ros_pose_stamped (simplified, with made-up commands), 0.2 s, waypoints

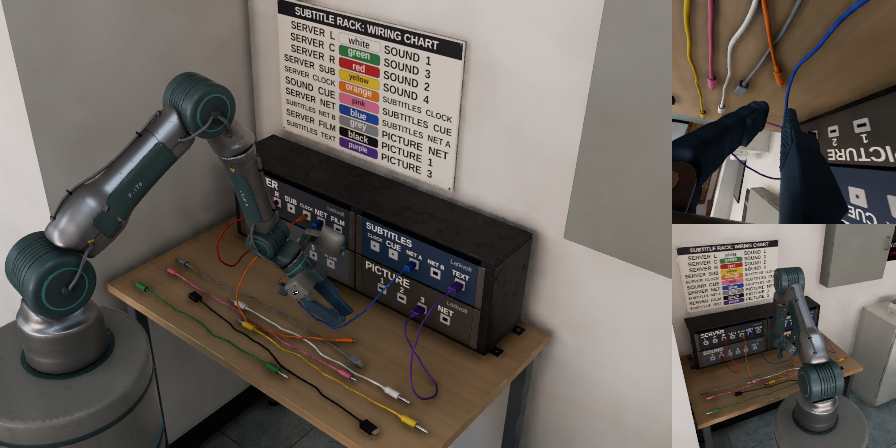R 516 -345 79, 17 -68 -72, 99 8 15, 21. Base. Camera -738 -980 1170, 76 40 -52, 46 -89 -1
pose: {position: {x: 0.5160, y: -0.3450, z: 0.0790}, orientation: {x: 0.647, y: 0.663, z: -0.199, w: 0.319}}
gripper: {position: 0.0205}
base: {forward: 0.0000, left: 0.0000, turn_left: 0.000}

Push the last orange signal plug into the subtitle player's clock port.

pose: {position: {x: 0.4958, y: -0.3543, z: 0.0599}, orientation: {x: 0.561, y: 0.701, z: -0.207, w: 0.389}}
base: {forward: 0.0004, left: -0.0006, turn_left: 0.000}
